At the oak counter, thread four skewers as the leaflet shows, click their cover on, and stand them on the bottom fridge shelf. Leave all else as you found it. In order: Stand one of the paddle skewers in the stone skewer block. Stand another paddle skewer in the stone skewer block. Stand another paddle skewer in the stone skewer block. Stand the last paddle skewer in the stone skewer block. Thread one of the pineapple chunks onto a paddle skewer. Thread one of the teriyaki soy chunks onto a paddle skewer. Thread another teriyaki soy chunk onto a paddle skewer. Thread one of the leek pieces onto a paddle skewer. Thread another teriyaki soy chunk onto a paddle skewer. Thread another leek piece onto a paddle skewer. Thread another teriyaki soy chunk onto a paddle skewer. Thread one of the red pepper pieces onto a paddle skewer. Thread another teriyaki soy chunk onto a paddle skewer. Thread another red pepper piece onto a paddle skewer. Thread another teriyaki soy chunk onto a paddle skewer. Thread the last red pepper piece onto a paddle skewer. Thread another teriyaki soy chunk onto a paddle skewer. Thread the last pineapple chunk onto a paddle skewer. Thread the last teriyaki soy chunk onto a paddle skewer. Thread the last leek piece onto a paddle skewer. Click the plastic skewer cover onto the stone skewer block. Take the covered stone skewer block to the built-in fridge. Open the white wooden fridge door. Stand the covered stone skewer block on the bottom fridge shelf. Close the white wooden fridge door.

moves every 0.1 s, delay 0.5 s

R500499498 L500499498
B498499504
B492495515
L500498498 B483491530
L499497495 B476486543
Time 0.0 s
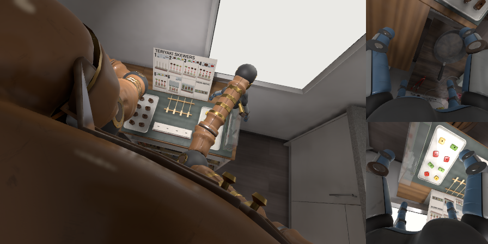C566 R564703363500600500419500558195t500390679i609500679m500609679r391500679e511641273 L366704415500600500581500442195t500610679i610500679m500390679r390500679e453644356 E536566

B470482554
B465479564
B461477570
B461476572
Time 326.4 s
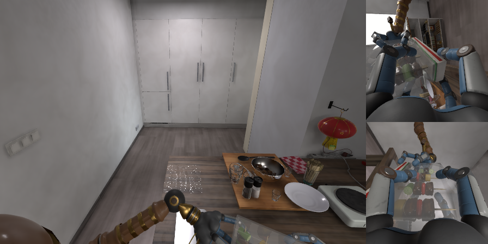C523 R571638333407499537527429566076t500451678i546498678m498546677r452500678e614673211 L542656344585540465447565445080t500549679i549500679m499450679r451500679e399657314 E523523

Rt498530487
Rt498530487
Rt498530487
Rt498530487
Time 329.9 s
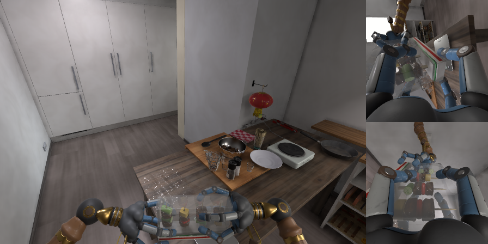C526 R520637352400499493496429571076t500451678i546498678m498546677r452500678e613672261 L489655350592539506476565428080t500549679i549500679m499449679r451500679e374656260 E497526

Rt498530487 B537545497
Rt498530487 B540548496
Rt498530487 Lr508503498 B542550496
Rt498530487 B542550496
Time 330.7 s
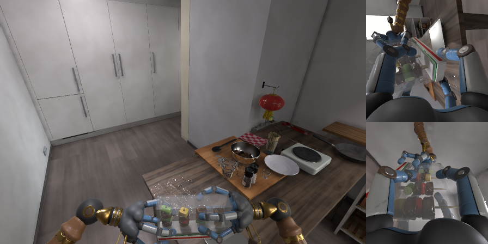C526 R519637352400499493496429571076t500451678i546498678m498546677r452500678e612672261 L488655350592540506476565428080t500549679i549500679m499449679r451500679e373656260 E497526

Rt498530487 B524529498
Rt498530487 B517521499
Rt498530487 B510512499
Rt498530487 B505505499
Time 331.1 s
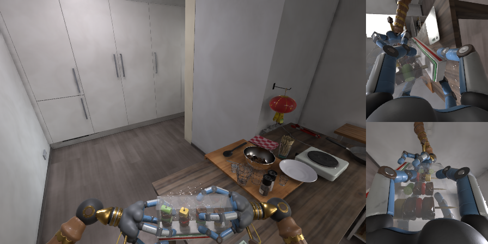C526 R519637352400499493496429571076t500451678i546498678m498546677r452500678e612672260 L489656350592540506476565428080t500549679i549500679m499449679r451500679e373656259 E497526

Rt498530487 B504503500
Rt498530487 B508505500
Rt498530487 B515508500
Rt498530487 B521511500
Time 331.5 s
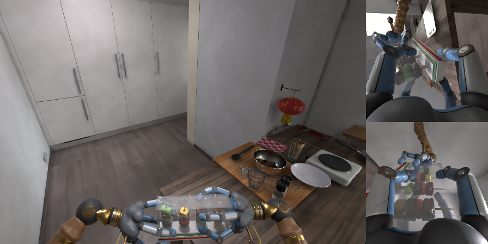C526 R520637352400499493496429571076t500451678i546498678m498546677r452500678e613672260 L489656349592539506476565428080t500549679i549500679m499449679r451500679e374656259 E497526

Rt498530487 B526515500
Rt498530487 B530518500
Rt498530487 B535520500
Rt498530487 B539522500
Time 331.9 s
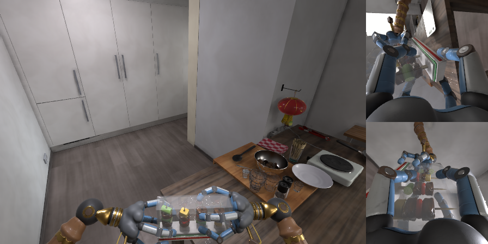C525 R519636352400499493496429571076t500451678i546498678m498546677r452500678e611672262 L488655350592540506476565428080t500549679i549500679m499449679r451500679e372657261 E497526

Rt498530487 B543524500
Rt498530487 B546526500
Rt498530487 B549528500
Rt498530487 B552529500
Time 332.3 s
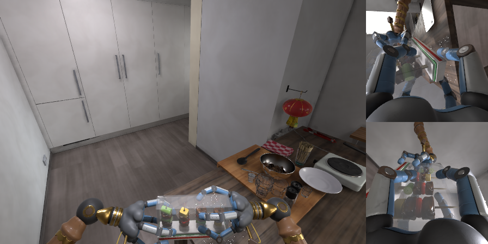C526 R519637353400499493496430571076t500451678i546498678m498546677r452500678e611672261 L488656350592540506476565428080t500549679i549500679m499449679r451500679e373656260 E497526

Rt498530487 B554530500
Rt498530487 B555531500
Rt498530487 B556532500
Rt498530487 B556532500
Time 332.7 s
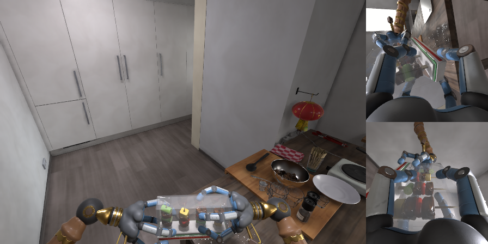C526 R519637353400499493496429571076t500451678i546498678m498546677r452500678e611672261 L488655350592540506476565428080t500549679i549500679m499449679r451500679e373656260 E497526

Rt498530487 B556532500
Rt498530487 B555531500
Rt498530487 B553530500
Rt498530487 B550529500
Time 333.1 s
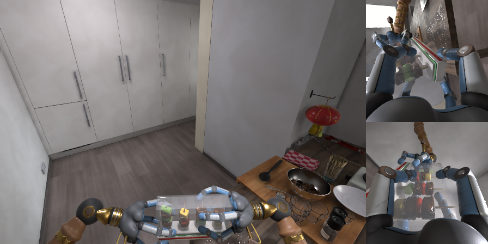C526 R519637352400499493496429571076t500451678i546498678m498546677r452500678e612672261 L488655350592540506476565428080t500549679i549500679m499449679r451500679e373656260 E497526

Rt498530487 B548527500
Rt498530487 B545525500
Rt498530487 B542523501
Rt498530487 B538522500
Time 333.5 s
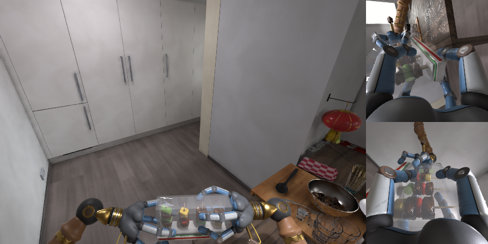C526 R519637352400499493496429571076t500451678i546498678m498546677r452500678e612672261 L489655350592540506476565428080t500549679i549500679m499449679r451500679e373656260 E497526

Rt498530487 B533519500
Rt498530487 B528516500
Rt498530487 B523513500
Rt498530487 B518510500
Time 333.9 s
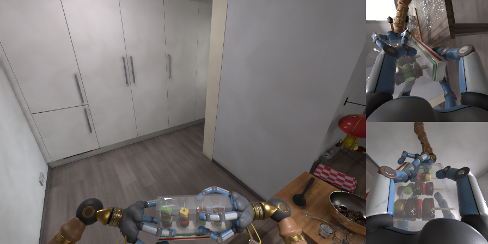C526 R519637352400499493496429571076t500451678i546498678m498546677r452500678e612672260 L489655350592540506476565428080t500549679i549500679m499449679r451500679e373656259 E497526

Rt498530487 B512507500
Rt498530487 B507504500
Rt498530487
Rt498530487
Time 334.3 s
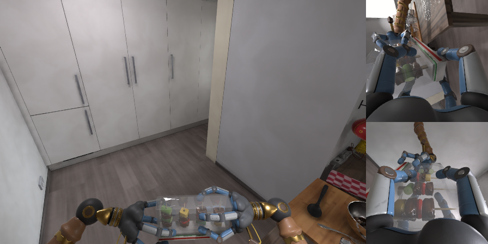C526 R519637352400499493496429571076t500451678i546498678m498546677r452500678e612672260 L489655350592540506476565428080t500549679i549500679m499449679r451500679e373656259 E497526

Rt498530487 Lm502509498r508501498
Rt498530487
Rt498530487
Rt498530487
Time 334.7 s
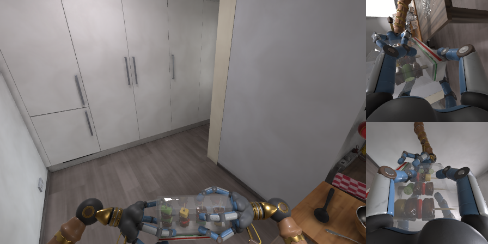C526 R519637352400499493496429571076t500451678i546498678m498546677r452500678e612672260 L489655350592540506476565428080t500549679i549500679m499449679r451500679e373656259 E497526

Rt498530487
Rt498530487
Rt498530487
Rt498530487
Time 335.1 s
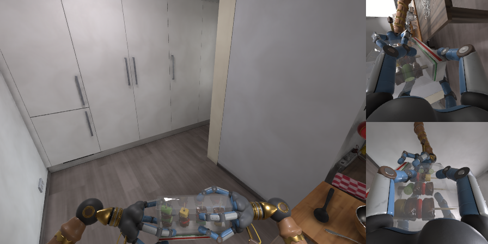C526 R519637352400499493496429571076t500451678i546498678m498546677r452500678e612672261 L488655350592540506476565428080t500549679i549500679m499449679r451500679e373656260 E497526

Rt498530487 B501501500
Rt498530487 B505503500
Rt498530487 B510506500
Rt498530487 B516509500
Rt498530487 B522512500
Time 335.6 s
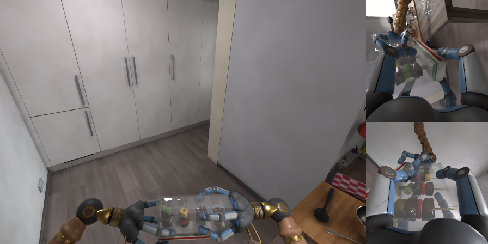C526 R519637352400499493496429571076t500451678i546498678m498546677r452500678e612672261 L488655350592540506476565428080t500549679i549500679m499449679r451500679e373656260 E497526

Rt498530487 B527516499
Rt498530487 B532519499
Rt498530487 B537521499
Rt498530487 B541523500
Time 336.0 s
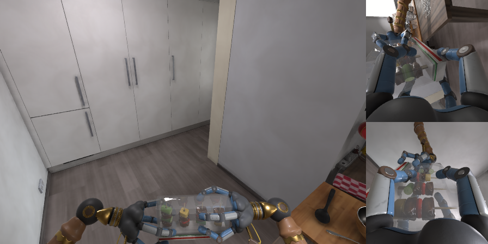C525 R519637353400499493496429571076t500451678i546498678m498546677r452500678e611672262 L488655351592540506476565428080t500549679i549500679m499449679r451500679e372656261 E497526

Rt498530487 B544525500
Rt498530487 B548527499
Rt498530487 B551529499
Rt498530487 B553531499
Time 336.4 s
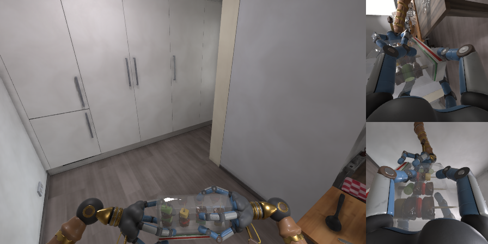C526 R519637353400499493496429571076t500451678i546498678m498546677r452500678e611672261 L488655351592540506476565428080t500549679i549500679m499449679r451500679e372656260 E497526

Rt498530487 B555532499
Rt498530487 B556532499
Rt498530487 B556532500
Rt498530487 B556532500
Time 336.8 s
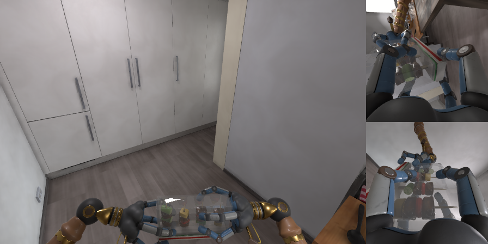C526 R519637353400499493496429571076t500451678i546498678m498546677r452500678e611672261 L488655350592540506476565428080t500549679i549500679m499449679r451500679e373656260 E497526

Rt498530487 B555531499
Rt498530487 B553531499
Rt498530487 B552530499
Rt498530487 B550528499
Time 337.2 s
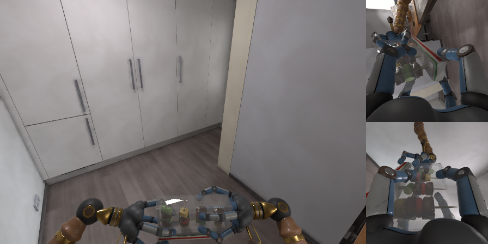C526 R519637352400499493496429571076t500451678i546498678m498546677r452500678e612672261 L489655350592540506476565428080t500549679i549500679m499449679r451500679e373656260 E497526

Rt498530487 B546526499
Rt498530487 B542525500
Rt498530487 B539522500
Rt498530487 Lr508503498 B534520499
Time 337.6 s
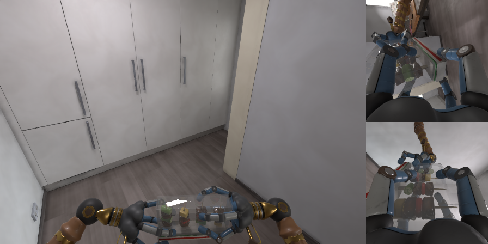C526 R519637352400499493496429571076t500451678i546498678m498546677r452500678e612672260 L489655350592540506476565428080t500549679i549500679m499449679r451500679e373656259 E497526

Rt498530487 B529517499
Rt498530487 B524514500
Rt498530487 B519511500
Rt498530487 B514508500
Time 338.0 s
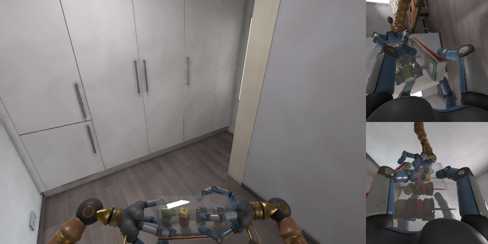C526 R519637352400499493496429571076t500451678i546498678m498546677r452500678e612672260 L489655350592540506476565428080t500549679i549500679m499449679r451500679e373656259 E497526

Rt498530487 B508504500
Rt498530487
Rt498530487 B503500501
Rt498530487 B507500503
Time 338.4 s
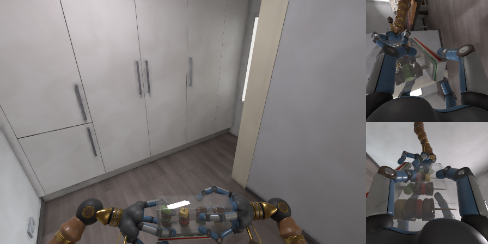C526 R519637352400499493496429571076t500451678i546498678m498546677r452500678e611672261 L489655350592540506476565428080t500549679i549500679m499449679r451500679e373656260 E497526

Rt498530487 B512500506
Rt498530487 B517501508
Rt498530487 B522501510
Rt498530487 B526501511
